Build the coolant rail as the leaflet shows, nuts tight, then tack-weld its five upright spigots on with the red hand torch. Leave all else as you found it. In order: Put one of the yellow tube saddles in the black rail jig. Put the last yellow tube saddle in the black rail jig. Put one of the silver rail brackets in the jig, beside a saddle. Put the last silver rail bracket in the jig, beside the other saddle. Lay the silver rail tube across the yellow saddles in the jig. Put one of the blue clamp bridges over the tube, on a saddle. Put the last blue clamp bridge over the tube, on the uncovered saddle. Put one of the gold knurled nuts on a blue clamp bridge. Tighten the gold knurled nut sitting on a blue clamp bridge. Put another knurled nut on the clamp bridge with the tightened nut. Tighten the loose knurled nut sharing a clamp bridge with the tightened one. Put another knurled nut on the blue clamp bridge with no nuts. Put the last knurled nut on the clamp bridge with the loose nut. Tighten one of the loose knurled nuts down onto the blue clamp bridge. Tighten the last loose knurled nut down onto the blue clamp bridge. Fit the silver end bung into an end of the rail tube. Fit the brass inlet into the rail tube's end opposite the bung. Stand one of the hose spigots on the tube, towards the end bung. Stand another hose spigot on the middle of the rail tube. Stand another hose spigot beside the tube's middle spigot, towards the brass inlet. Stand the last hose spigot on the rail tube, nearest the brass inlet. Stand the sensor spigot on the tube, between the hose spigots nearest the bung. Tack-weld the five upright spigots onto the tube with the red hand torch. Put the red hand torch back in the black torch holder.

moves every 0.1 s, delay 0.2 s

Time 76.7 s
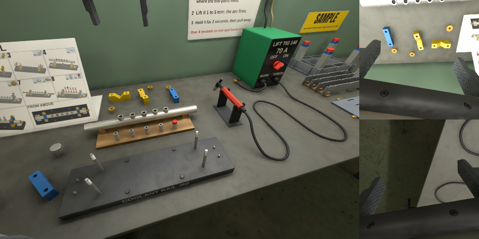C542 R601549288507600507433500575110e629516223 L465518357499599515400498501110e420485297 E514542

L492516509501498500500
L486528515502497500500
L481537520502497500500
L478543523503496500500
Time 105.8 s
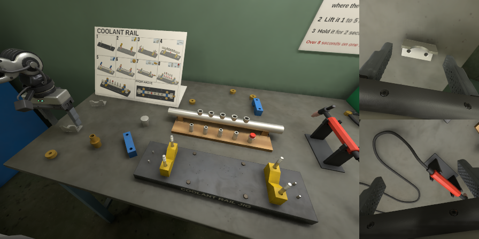C542 R601549288507600507433500575110e629516223 L401593344500600500400500508078e380529276 E514542

L499514500
L500507500
hold
hold
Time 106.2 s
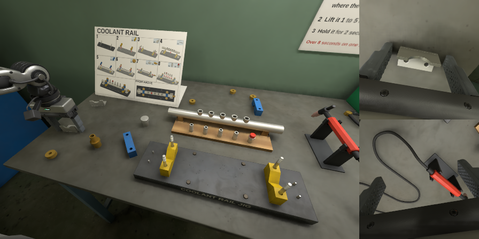C542 R601549288507600507433500575110e629516223 L400600344500600500400500507078e380530277 E514542

L500500500500500500460
L500500500500500500460
L500500500500500500460
L500500500500500500490
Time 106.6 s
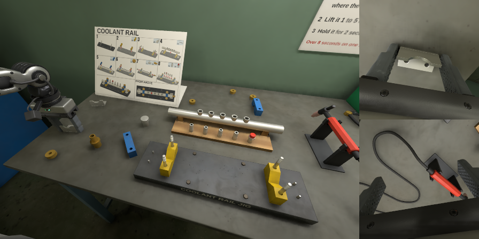C542 R601549288507600507433500575110e629516223 L400600344500600500400500507056e380530277 E514542

L500500500500500500490
L500500500500500500490
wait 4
L500492500
L501482500
L505470498500498500500
L512463495500494500500
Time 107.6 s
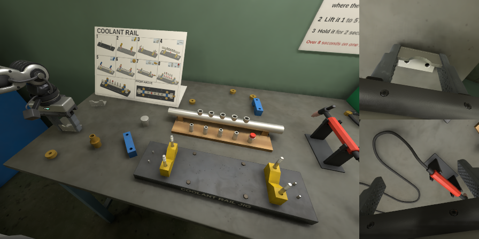C542 R601549288507600506433500575110e629516223 L400598344500600500400500507056e380530276 E514543

L526467489500487500500
L540477484499480500500
L548488480499476500500
L552496479500475500500
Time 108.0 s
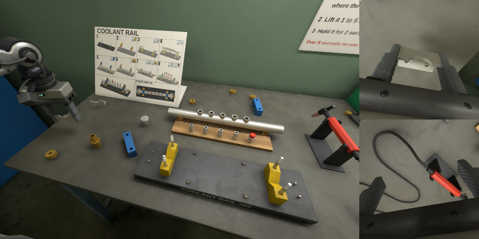C542 R601549288507600507433500575110e629516223 L409584341500600501400500492056e379529275 E514542

L553500478500474499500e507490512
L553501478500474499500e510487517
L553500478500474499500e514488522
L552500478499474499500
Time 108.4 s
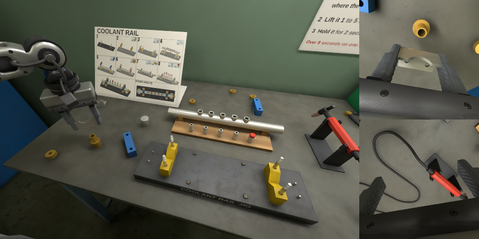C542 R601549288507600506433500575110e629516223 L432582332499600501411500455056e381526279 E514542

L553500478500474499500
L553500478500474499500
L553500479500474499500
L552500479500474499500e538482532
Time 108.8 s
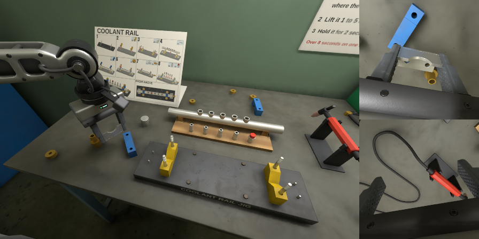C542 R601549288507600507433500575110e629516223 L455582322499600501435500424056e389520290 E514542

L547501480499477499500e539483528
L539503484499480499500e536487522
L525508490500487499500e525496515
L512511496500494500500
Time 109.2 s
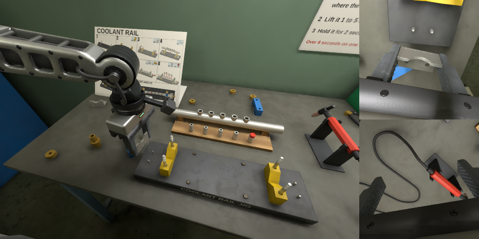C542 R601549288507600506433500575110e628516223 L476582313500600500467500406056e404513304 E514542

L504508498
L501503500
hold
hold
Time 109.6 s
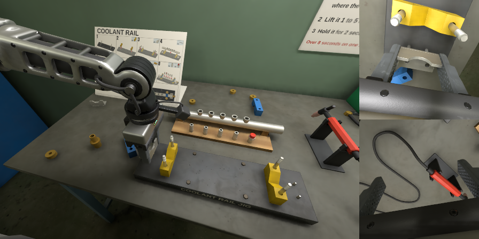C542 R601549288507600507433500575110e629516223 L482586311500600500475500403056e412513308 E514542

L500501500
L501503500
L502505500
L502505500
L502504499
L502504499
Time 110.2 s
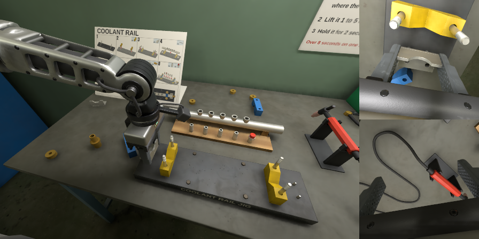C542 R601549288507600507433500575110e629516223 L482587311500600500475500403056e412513309 E514542

L502505500
L502505500
L501505500
L501505500
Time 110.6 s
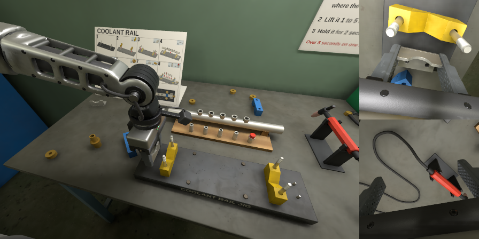C542 R601549288507600507433500575110e629516223 L483589311500600500475500403056e414514310 E514542

L500505500
L500505500
L500505500
L500505500
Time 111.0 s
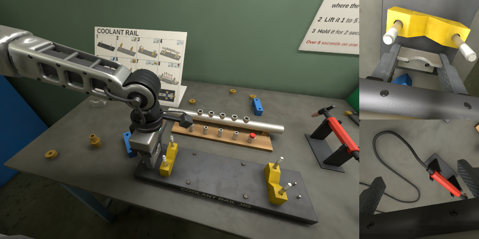C542 R601549288507600507433500575110e629516223 L483592311500600500475500403056e414515310 E514542

L500504500
L500503500
hold
hold
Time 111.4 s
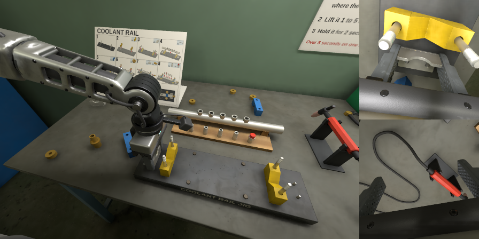C542 R601549288507600507433500575110e629516223 L483594311500600500475500403056e415517311 E514542

L500501499500499500511
hold
L500501500
hold
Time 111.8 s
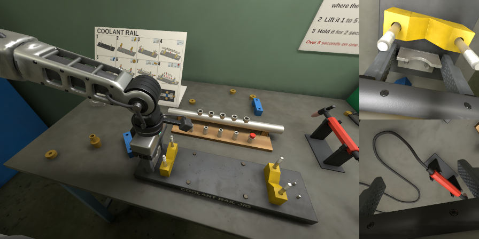C542 R601550288507600507433500575110e629516223 L483594310500600500476500403067e415517311 E514542

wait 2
L500491500500500500511
L497482501500501500500
L484478504500504500500
L468479508500507500500
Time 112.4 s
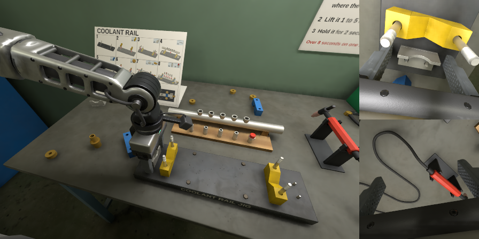C542 R601550288507600506433500575110e628516223 L483592310500600500476500403078e414516311 E514543

L454485512500509500500
L445491515500511500500e452510461
L442493515500512500500e456513457
L441493515500512500500
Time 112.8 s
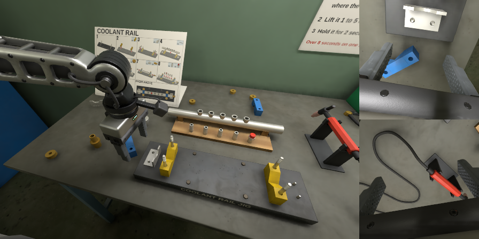C542 R601550288507600507433500575110e629516223 L467584315500600500465500406078e400516301 E514542

L441493516500512501500
L441494515500512501500
L446494514500511501500
L452495513500510501500
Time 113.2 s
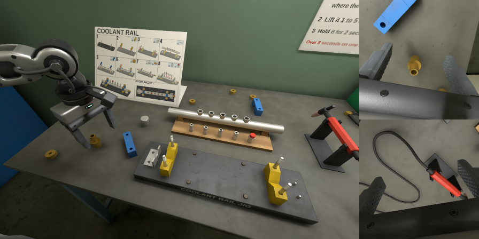C542 R601549288507600507433500575110e629516223 L441581321501600500448501415078e383524282 E514542

L464496510500507501500
L477497506500504501500
L489499503
hold
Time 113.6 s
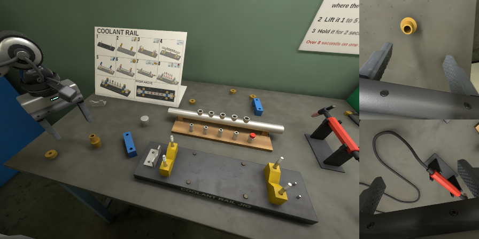C542 R601549288507600507433500575110e629516223 L423578326501600500437501422078e377530270 E514542

L500500501
hold
hold
hold
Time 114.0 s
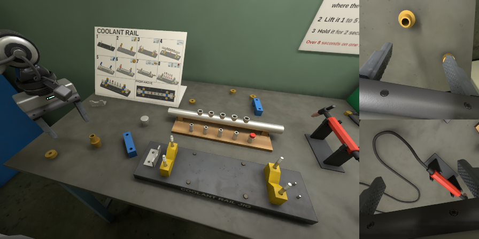C542 R601549288507600507433500575110e629516223 L421578326500600500437500423078e377531269 E514542

B500500496
B500500483
B500500466
R501500499 L501500500500501500500 B500500452
B500500442
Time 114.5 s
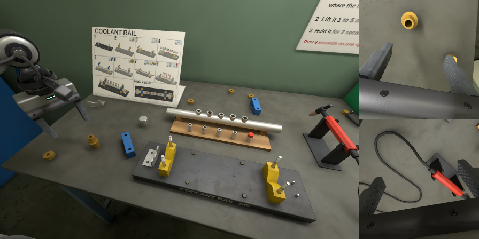C542 R601549288507600506433500575110e629516223 L421578326500600500437500422078e377531269 E514542

L501500501 B500500436
B500500436
B500500442
B500500453
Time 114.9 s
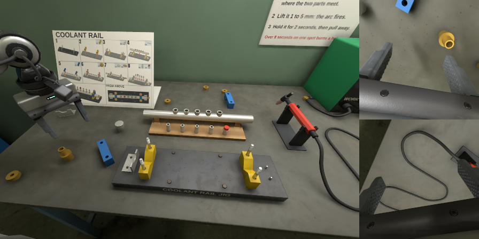C542 R601549288507600507433500575110e629517220 L421578327500600500436500423078e379531273 E514543

R500500500 L499500499 B500500467
B500500484
R499500501 L499500499
hold
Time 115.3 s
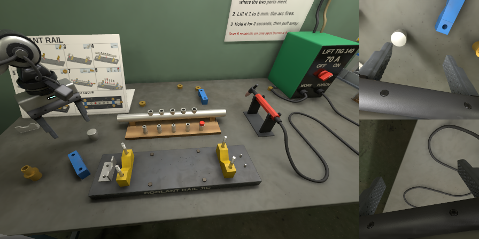C542 R601549288507600507433500575110e628517223 L421578327500600500436500423078e377531270 E514542

hold
hold
L492501502500502500500
L482502505500504500500
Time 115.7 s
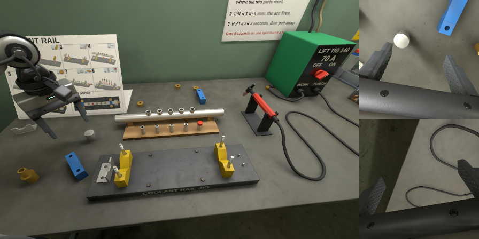C542 R601549288507600507433500575110e629516223 L421578326500600500436500423078e377531269 E514542

L470504508500506500500
L460505511500508500500
L452506513500510500500
L447506514500511501500
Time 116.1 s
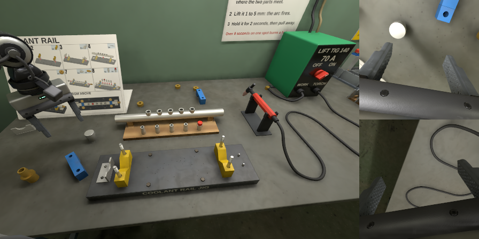C542 R601549288507600507433500575110e628516223 L413579328500600500432500427078e376532267 E514542

L445506514500511501500
L445507515500511500500
L445507515501511500500
L446506515501511501500
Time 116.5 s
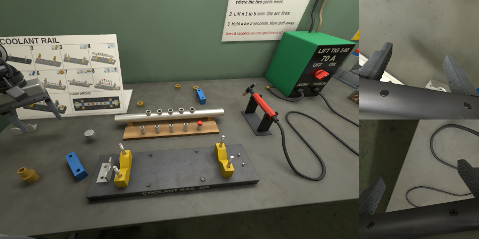C542 R601549288507600507433500575110e629516223 L390582334501600499421500439078e376533264 E514542

L451506514500511501500
L459506512500509501500
L473509508501506501500
L487511505501503501500
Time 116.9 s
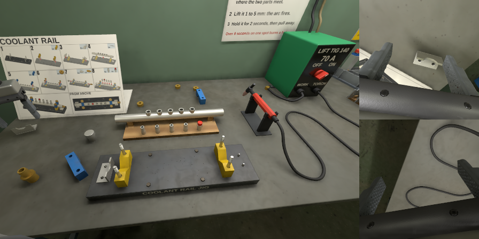C542 R601549288507600507433500575110e629516223 L369585340501600499413501451078e377531269 E514542

L496507502
L499502501
hold
hold
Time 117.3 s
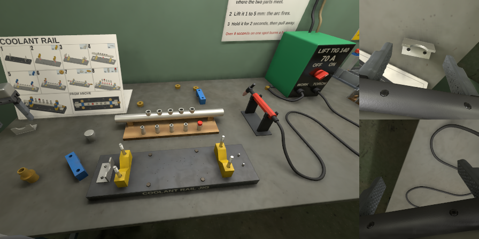C542 R601549288507600507433500575110e629516223 L359589342501600500409500458078e379531273 E514542

L500507501
L500514502
L500519502
L500521502
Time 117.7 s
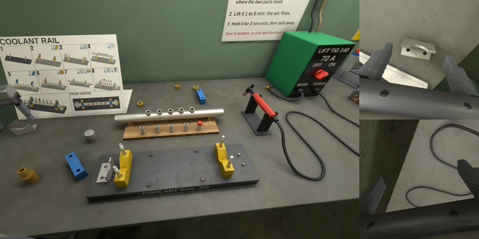C542 R601549288507600507433500575110e628516223 L359591343500600500409500458078e379531273 E514542

L500518501
L500514500
L500507500
L500502500
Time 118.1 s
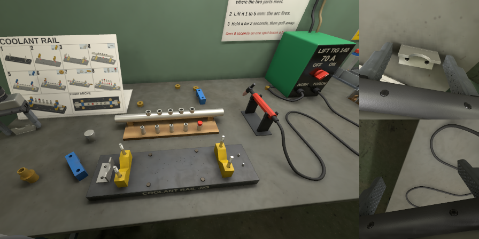C542 R601549288507600507433500575110e629516223 L359599343500600500409500458078e379531275 E514542

hold
L500500500500499500460
L500500500500499500460
L500500500500500500460
L500500500500501500490
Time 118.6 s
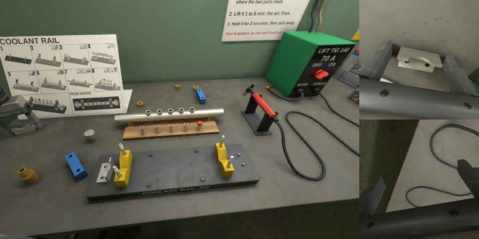C542 R601549288507600507433500575110e629516223 L359600343500600500410500457072e379532276 E514542

L500500500500500500490
L500500500500500500490
hold
hold
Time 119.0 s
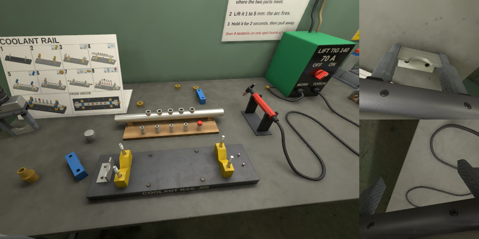C542 R601549288507600507433500575110e629516223 L359600343500600500410500457056e379532276 E514542

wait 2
L500490500
L501479500
L503466500
L506455499500502500500
L514449497500504500500
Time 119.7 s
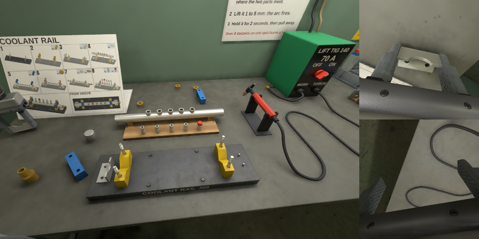C542 R601549288507600506433500575110e629516223 L359596343500600500410500457056e379531275 E514543

L523448495499507500500
L535455494499511500500
L546464492500513500500
L553476490500515500500
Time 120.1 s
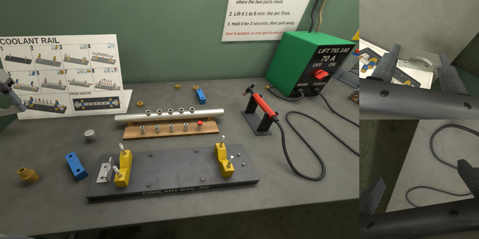C542 R601549288507600506433500575110e629516223 L365574342500600500407500463056e378530272 E514542

L558486489499517500500
L560493489499518499500
L561498489499518499500
L562501488499518499500
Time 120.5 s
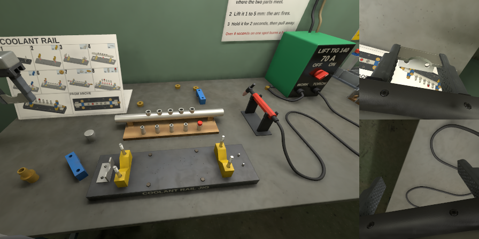C542 R601549288507600506433500575110e629516223 L387563338499600501401499485056e377530270 E514542

L562501488499519499500
Re500500499 L562501488499519499500e508488517
L562501489499518499500
L561500489500518499500
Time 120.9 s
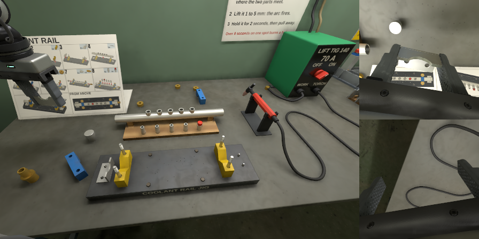C542 R601549288507600506433500575110e629516223 L414562333499600500401499513056e379528274 E514542

L562501488499518499500
L562501488499518499500
L562501488499518499500e528482533
L562501488499518499500e532481533
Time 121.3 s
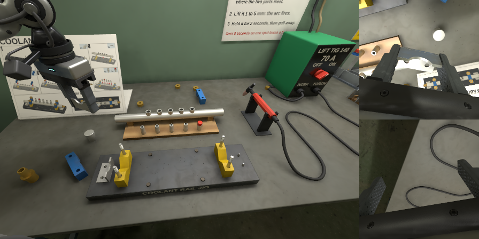C542 R601549288507600507433500575110e629516223 L441562328499600500408499539056e385521285 E514542

L562501488499518499500e539483534
L562501488499518499500e544486533
L562501488500518499500e548488530
L562501487500518499500e551490527
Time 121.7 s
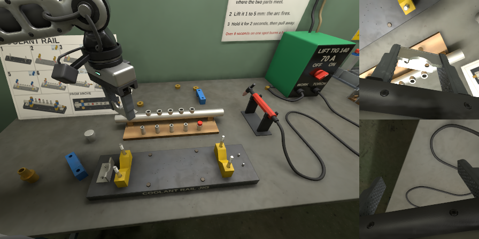C542 R601549288507600507433500575110e629516223 L464562324499600500420499560056e400514300 E514542

L562501487499518499500e555491523
L562501488499518499500e557492518
L562501488499518499500
L561501488499519499500
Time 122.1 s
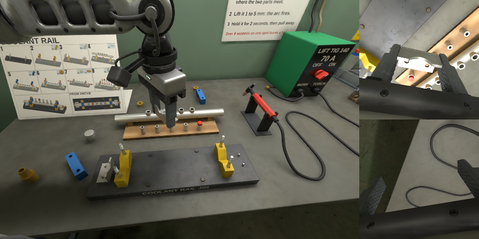C542 R601549288507600507433500575110e629516223 L494562318499600500442499582056e423509312 E514542

L561502488500519499500
L561504488500518499500
L559508488500517499500e558506495
L549521490500514499500e548511494
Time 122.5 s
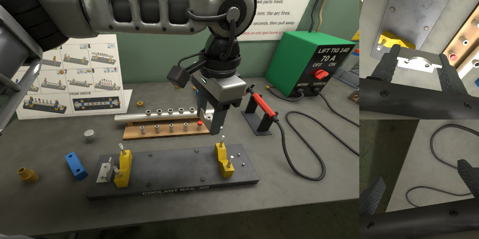C542 R601549288507600506433500575110e629516223 L521562314499600500467500594056e449508316 E514542

L536535492500510499500e535518496
L520542496499506499500e521520499
L508542498e509521502
L502533499
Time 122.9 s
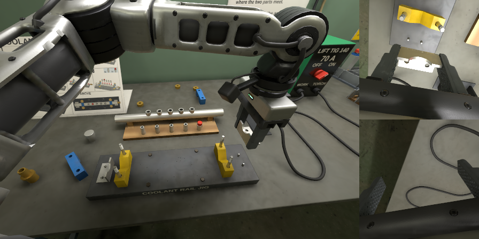C542 R601549288507600507433500575110e628516223 L542571309499600500488500599056e470513315 E514542

L500523499500500500500
L500511500
hold
L500500500
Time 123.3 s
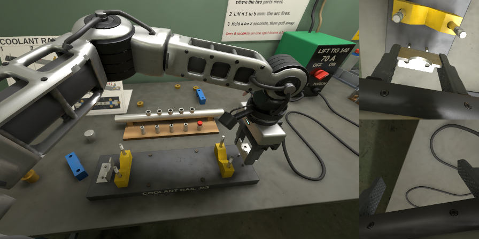C542 R601549288507600507433500575110e629516223 L544585309500600500490500599056e472520315 E514542

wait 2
L499502500
L498504499
L498505499
L498505500
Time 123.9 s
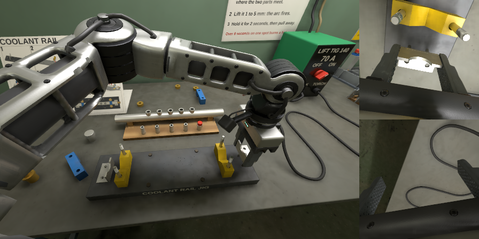C542 R601550288507600507433500575110e628516223 L544587309500600500490500599056e472521315 E514542

L497505500
L497505500
L498505500
L499505500
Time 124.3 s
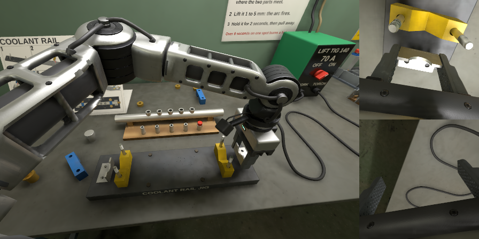C542 R601550288507600507433500575110e628516223 L542589309500600500490500599056e472522316 E514542

L499505500
L499505500
L500505500
L500504500
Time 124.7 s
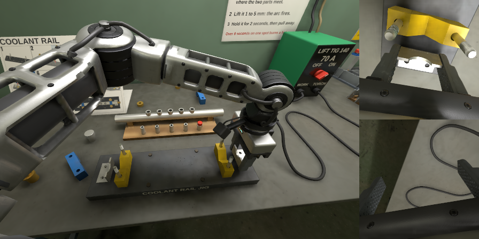C542 R601550288507600507433500575110e628516223 L542591309500600500490500599056e471523316 E514542

L500504500
L500505500
L500505500
hold
